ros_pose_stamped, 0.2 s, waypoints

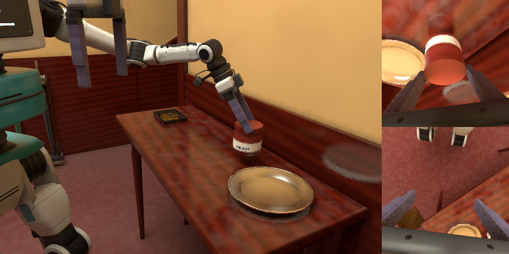R 367 64 332, 0 0 -100, 0 100 0, 128. L 647 399 136, 51 5 -86, -8 100 0, 88. Camera 751 -464 448, -31 88 -36, 94 33 0
right_pose: {position: {x: 0.3671, y: 0.0644, z: 0.3322}, orientation: {x: 0.000, y: 1.000, z: 0.000, w: 0.000}}
right_gripper: {position: 0.1280}
left_pose: {position: {x: 0.6473, y: 0.3986, z: 0.1357}, orientation: {x: -0.040, y: 0.963, z: 0.013, w: 0.265}}
left_gripper: {position: 0.0879}

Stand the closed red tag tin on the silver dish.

right_pose: {position: {x: 0.3670, y: 0.0644, z: 0.3322}, orientation: {x: 0.000, y: 1.000, z: 0.000, w: 0.000}}
left_pose: {position: {x: 0.6715, y: 0.3532, z: 0.1366}, orientation: {x: -0.028, y: 0.962, z: 0.007, w: 0.270}}
left_gripper: {position: 0.0779}
